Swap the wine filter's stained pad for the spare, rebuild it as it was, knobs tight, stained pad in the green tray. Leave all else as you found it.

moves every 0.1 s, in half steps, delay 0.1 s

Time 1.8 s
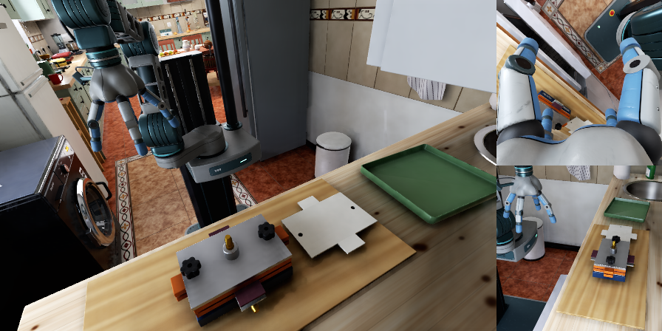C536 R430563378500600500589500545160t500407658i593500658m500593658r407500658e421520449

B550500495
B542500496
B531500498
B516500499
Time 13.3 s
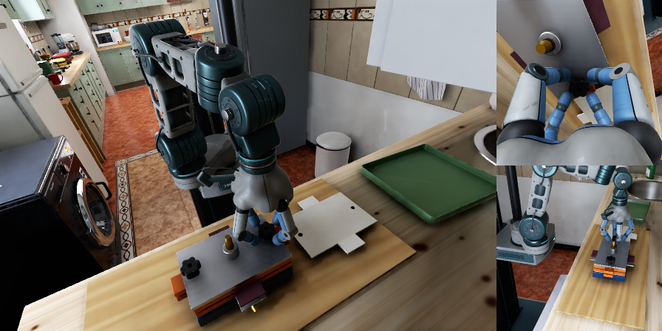C536 R501598328500600500583500556045t500468658i531500657m500532657r469500657e457519383

R497500500500620500500
R502500501500620500500
R501500498500620500500
R500500500500620500500
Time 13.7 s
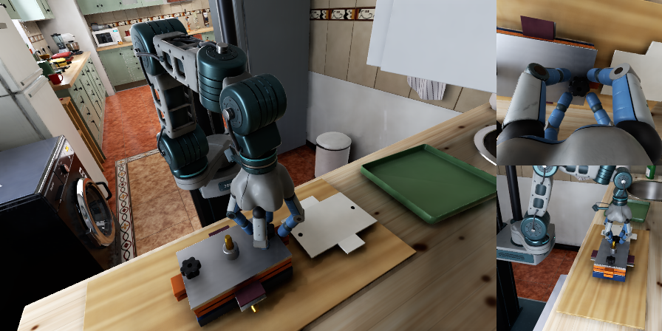C536 R501598328500600500596500470045t500468658i531500657m500532657r469500657e458519384

R500500500500620500500
R500500500500620500500
R500500500501620498500e500500500
R500500500500622500500
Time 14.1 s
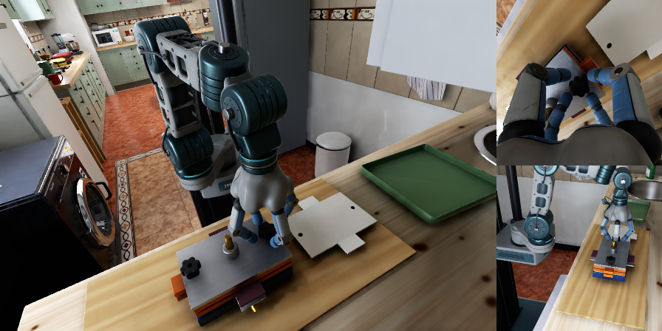C536 R501598327500600500547500412045t500468658i531500657m500532657r469500657e460518384

R497500500500622500500
R502500501500620500500
R500500500500620500500
R498500499500620500500
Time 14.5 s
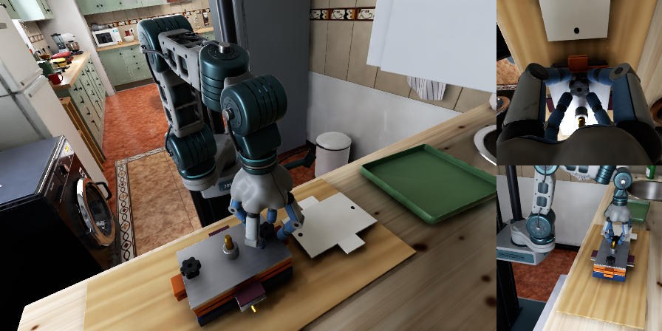C536 R501598328500600500450500413045t500468658i531500657m500532657r469500657e461518385

R500500500500620500500e505498504
R502498501500620500500
R500498500500622500500
R500500500500622500500
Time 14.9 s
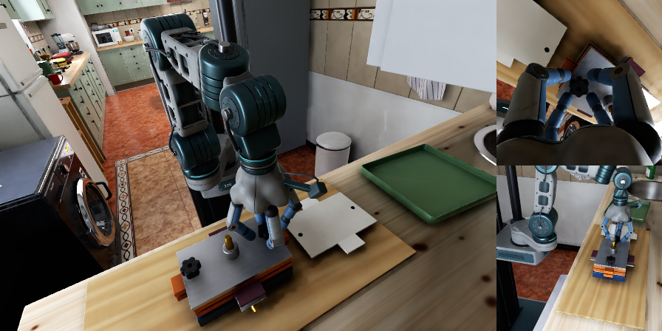C536 R501598327500600500401500485045t500468658i531500657m500532657r469500657e462517386

R500500500499620502500
R500500500499614502500e509498508
R500500500500584500500
R499500502500552500500
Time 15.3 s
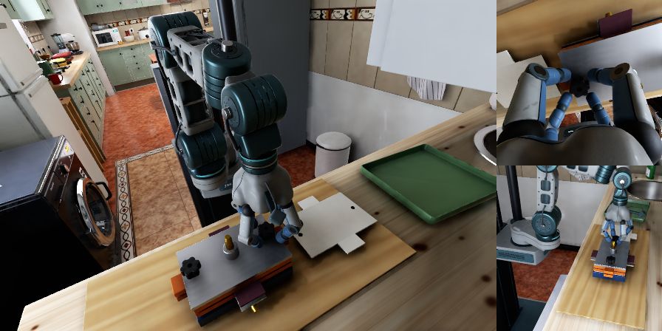C536 R501598328500600500423500564045t500468658i531500657m500532657r469500657e465517388

R500500500500536500500
R501500498500532500500e528500513
R501500498500530500500e555498524
R502500501500530500500e570498531
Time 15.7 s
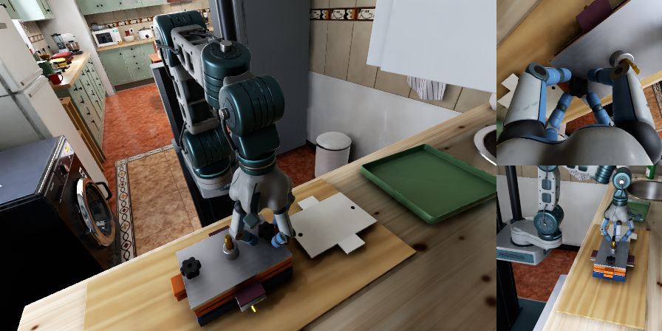C536 R501598327501600500444500583045t500468658i531500657m500532657r469500657e468517389

R502500501499532502500e575500528
R499500502499524502500e559500520
hold
hold
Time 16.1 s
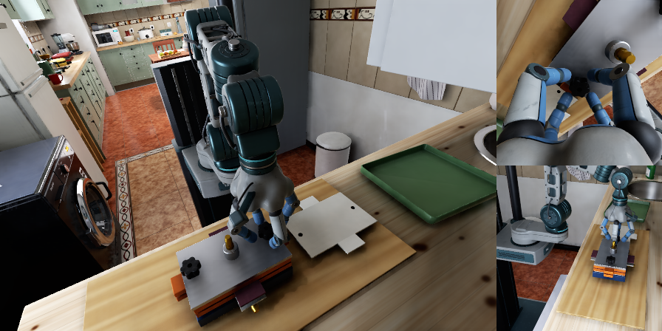C536 R501598328501600500461500592045t500468658i531500657m500532657r469500657e482517395

hold
Rt500502500i499500500r501500500
R502500501t500506500i495500500m500496500r505500500
hold
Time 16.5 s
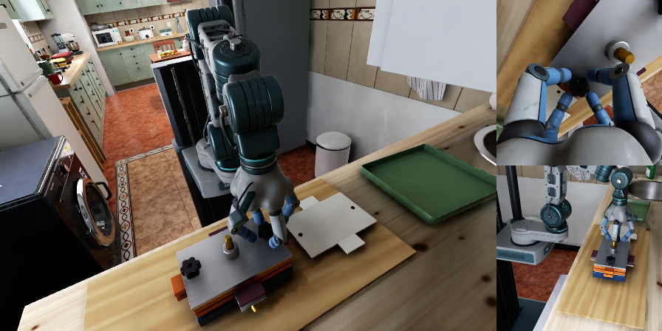C536 R501598327500600500461500592044t500469658i531500657m500532657r469500657e482516395

R500500500500498500500t500506500i495500500r505500500
R500500500500494500500t500506500i495500500m500496501r505500500
R500500500500478500500t500506500i499500500m500496501r505500500
R500500500500454500500t500501500m500496501r499500500
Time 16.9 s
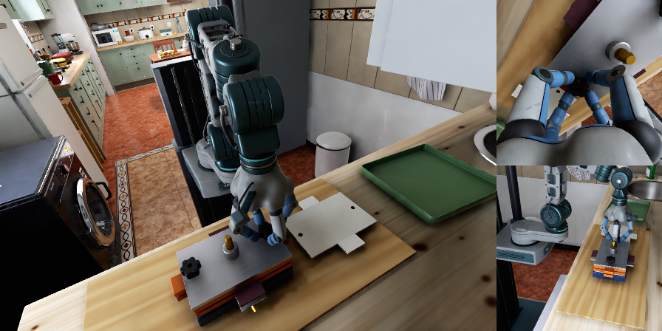C536 R501598328500600500457500590032t500476658i527500658m500527657r474500658e482516395

R500500500502422501500i500500499m500494499r499500499
R497500500502396501500t500502499i498500499m500498499r502500499
R500500500500386500500t500512495i485500494m500486494r517500493
R500500500500384500500t500521490i472500486m500474486r531500485
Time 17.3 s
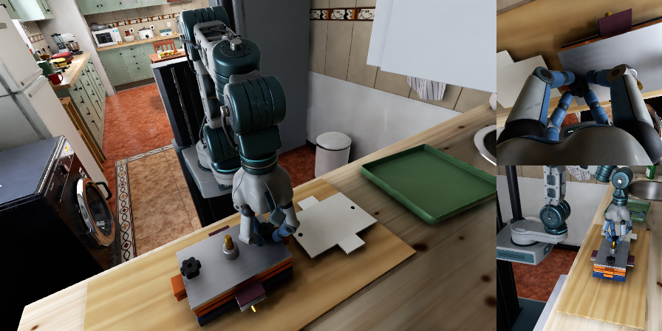C536 R501598328500600500413500549029t500477658i527500657m500524658r473500658e480516394

R500500500501382498500t500527485i463500478m500464477r538500477
R498498499501382498500
R497498500500382500500t500524486
R498498499500384500500i465500479e471502492
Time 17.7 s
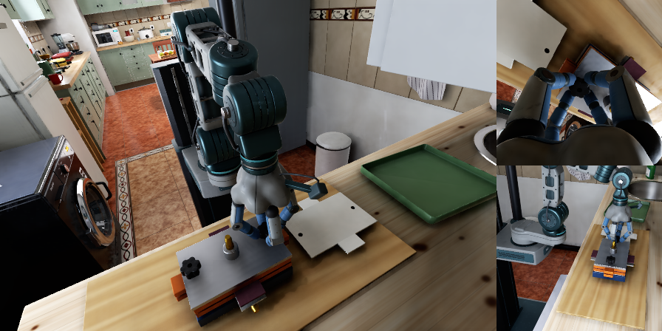C536 R501598328500600500407500464024t500479657i525500657m500522657r475500657e475516393

R498498499501384498500
R498498499501382498500
R498498499500382500500
R498498499500382500500
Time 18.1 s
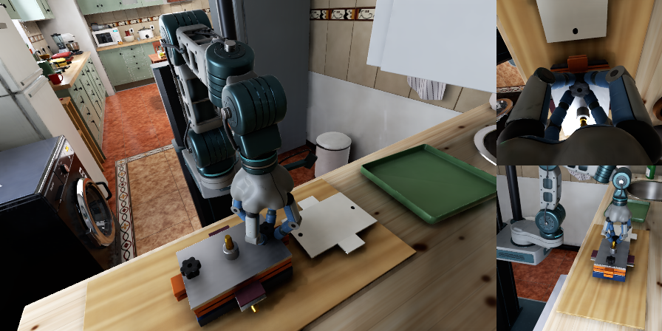C536 R501598328500600500467500406024t500479657i525500657m500522657r475500657e470517391

R500498497500384500500
R500498497501384498500
R500498497500382500500
R501498498500382500500
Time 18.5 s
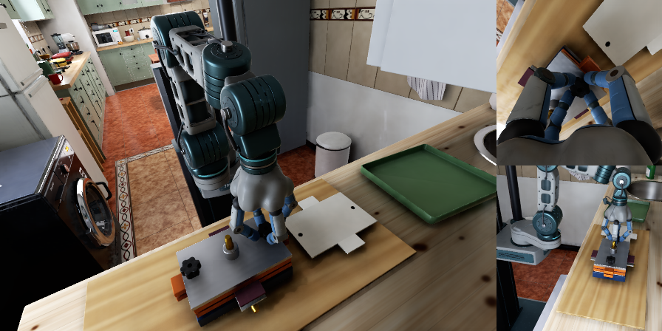C536 R501598328500600500551500414024t500479657i525500657m500522657r476500657e466517389

R501498498500382500500
R501498498500382500500
R501498498500384500500
R501498498500384500500
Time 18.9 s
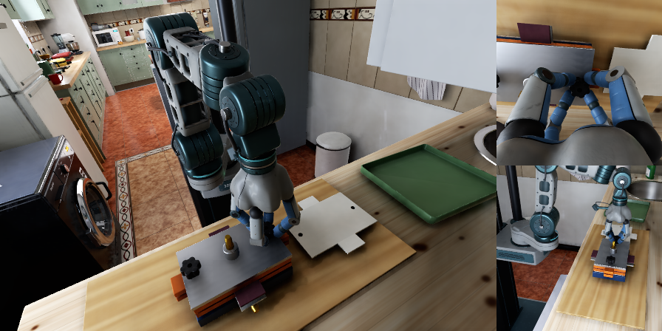C536 R501598328500600500599500483024t500479657i525500657m500522657r476500657e463517387

R501498498500382500500
R500498500500390500500
R502498501500430500500
hold
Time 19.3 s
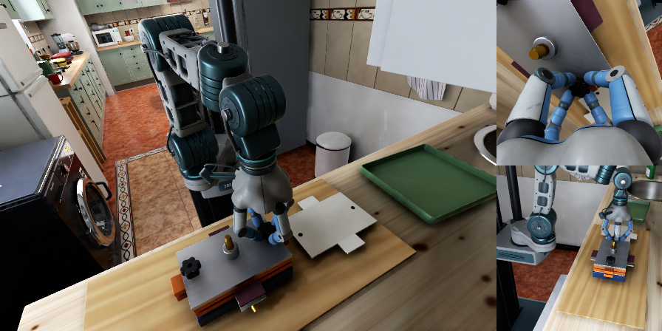C536 R501598327500600500580500559024t500479657i525500657m500522657r476500657e461517386

hold
hold
Rt500513494i481500491m499481491r520500491
R502498501500506500500t500499500i501500500m500500501r501500500
R502498501500520500500t500498500i502500500m500502500r498500500
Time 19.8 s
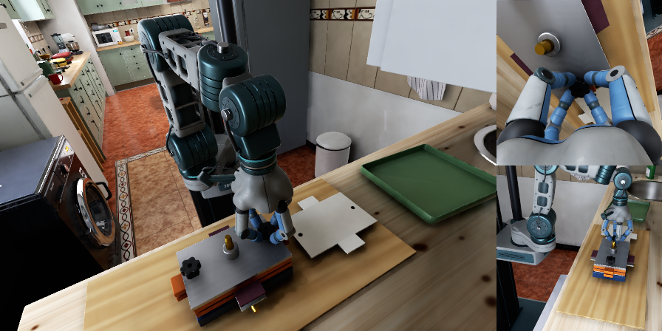C536 R501598327500600500578500563025t500479657i525500657m500523657r475500657e461517385

R500498500500540500500t500496500i504500500m500504500r496500500
R500500500500572500500t500492499i507500499m500508499r493500499
R500500500500600500500t500491499i508500499m500508499r493500499
R500500500500612500500i503500500r497500500
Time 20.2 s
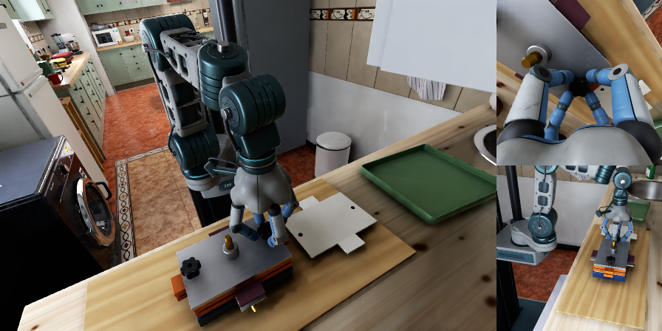C536 R501598328500600500596500527038t500472657i531500657m500529657r470500657e462517386

R500500500500616500500t500498500m500502500e507498504
R500500500502616501500i498500501
R499500502502614501500r501500500
R500500500500614500500m500499500
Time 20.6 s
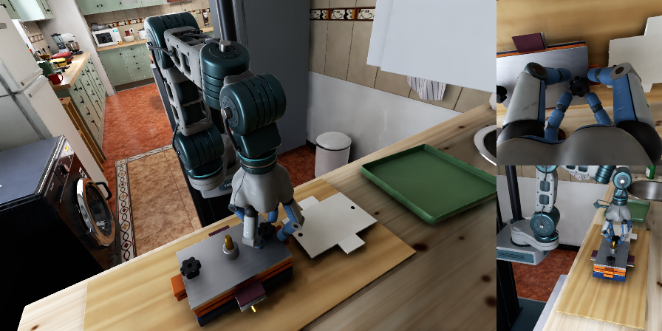C536 R501598327500600500584500446045t500468657i532500657m500532657r468500657e464517387

R500500500500616500500
R500500500500616500500
R500500500500614500500
R500500500500614500500
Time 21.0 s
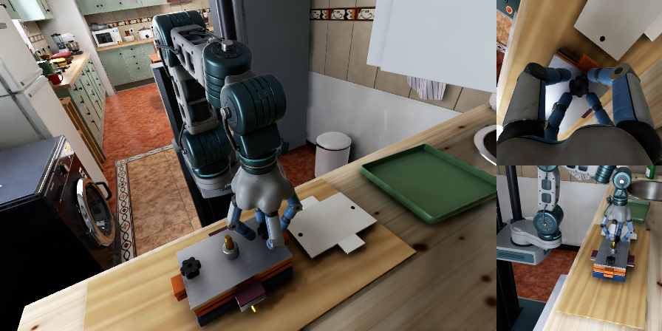C536 R501598328500600500514500401045t500468657i532500658m500532657r468500657e467517389

R500500500500614500500
R500500500500614500500e513500506
R500500500500614500500
R499500502500616500500
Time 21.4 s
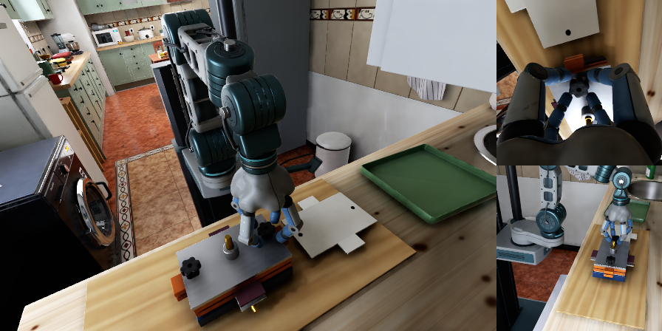C536 R501598327500600500435500424045t500468657i532500658m500532657r468500657e471517391

R500500500500616500500
R500498500500614500500
R500498500500614500500
R500500500499614502500
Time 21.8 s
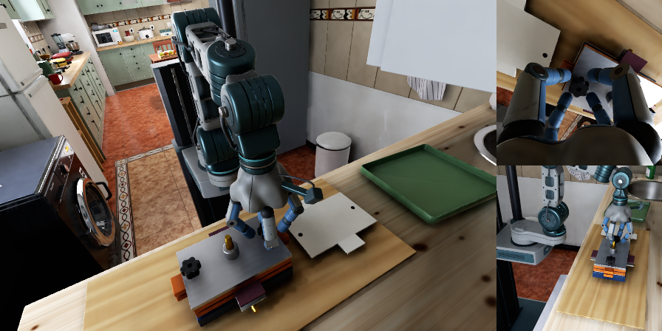C536 R501598327501600500400501499044t500468657i532500658m500532657r468500657e476517393

R502500501499606502500
R500500500500568500500
hold
hold
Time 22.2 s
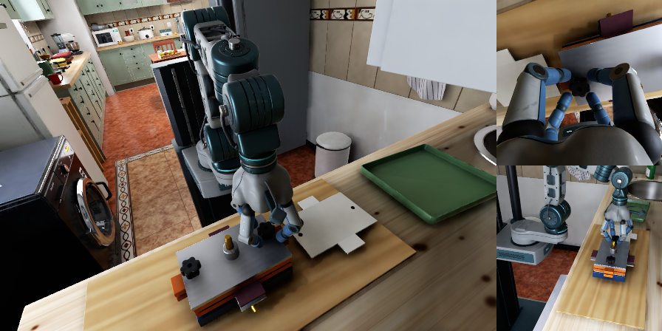C536 R501598328500600500418500558044t500468657i532500658m500532657r468500657e480517395

hold
Rt500504501i494500500m500496501r505500500
R500500500500498500500
Rt500504500i494500500m500495500r505500500
